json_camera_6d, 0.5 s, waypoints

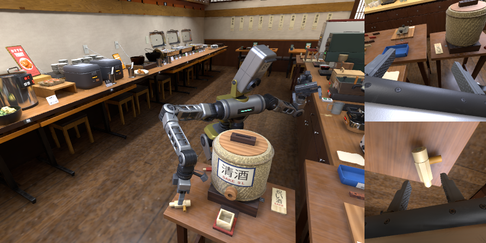R -11 332 855, -16 89 43, 7 44 -89, 58. L 699 -129 1076, -37 67 -64, -79 14 60, 110. Base. Camera 1446, -3 -89 -45
{"right": {"position": [-0.011, 0.332, 0.855], "rotation": [0.985, 0.110, 0.136, 0.074, 0.441, -0.894], "gripper": 0.058}, "left": {"position": [0.699, -0.129, 1.076], "rotation": [-0.487, -0.731, -0.478, -0.790, 0.135, 0.599], "gripper": 0.110}, "base": [0.000, 0.000, 0.000]}

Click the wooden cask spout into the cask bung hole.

{"right": {"position": [-0.015, 0.375, 0.876], "rotation": [0.985, 0.112, 0.135, 0.073, 0.441, -0.895], "gripper": 0.058}, "left": {"position": [0.698, -0.129, 1.077], "rotation": [-0.488, -0.731, -0.478, -0.789, 0.135, 0.599], "gripper": 0.110}, "base": [0.000, 0.000, 0.000]}
